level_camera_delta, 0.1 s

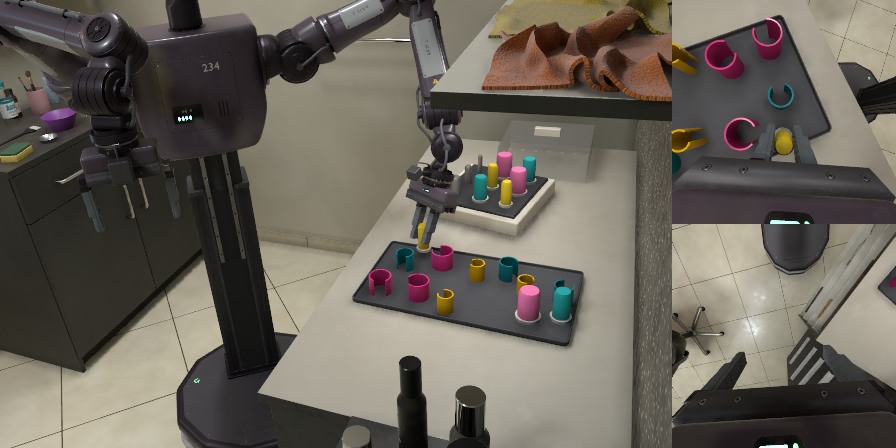R -362 452 874, 0 100 0, 97 0 25, 110. L 126 723 1192, -32 92 -24, -61 0 79, 24. Base. Camera 780, -4 49 87, 100 9 0

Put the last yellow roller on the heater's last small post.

R499500500500500500500 L500456500500500500494
